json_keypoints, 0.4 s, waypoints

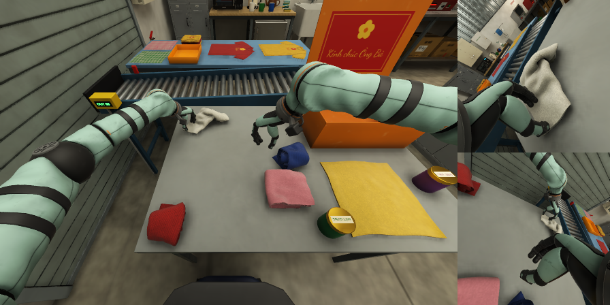R 525 -106 140, -11 -13 -99, 63 75 -17, 25, tips 12 21 104, 18 58 105, 3 58 105. L 753 178 19, 7 2 -100, -91 41 -5, 41, tips 13 -13 104, 18 -66 105, 4 -66 105. Base. Head 0 36. Camera 213 0 474, 64 0 -77, 0 -100 0
{"right": {"points": [538.9, -90.7, 258.1, 511.3, -123.1, 143.7, 539.6, -89.4, 136.1], "thumb": [12.5, 20.5, 104.5], "index": [17.9, 57.9, 105.1], "middle": [3.3, 57.7, 104.9]}, "left": {"points": [745.1, 175.4, 138.5, 725.4, 190.3, 17.3, 780.6, 165.5, 20.4], "thumb": [12.7, -13.1, 104.2], "index": [17.7, -66.1, 105.4], "middle": [3.7, -66.4, 105.2]}, "base": [0.0, 0.0, 0.000], "head": [0.001, 0.621]}

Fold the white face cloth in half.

{"right": {"points": [538.8, -90.6, 258.2, 511.2, -123.0, 143.8, 539.5, -89.4, 136.1], "thumb": [13.0, 20.7, 104.0], "index": [17.9, 57.8, 105.1], "middle": [3.2, 57.8, 104.9]}, "left": {"points": [746.9, 174.9, 136.1, 727.1, 190.1, 14.9, 782.5, 165.1, 18.0], "thumb": [12.8, -13.6, 104.2], "middle": [3.7, -66.1, 105.2]}, "base": [-0.1, 0.0, 0.000]}
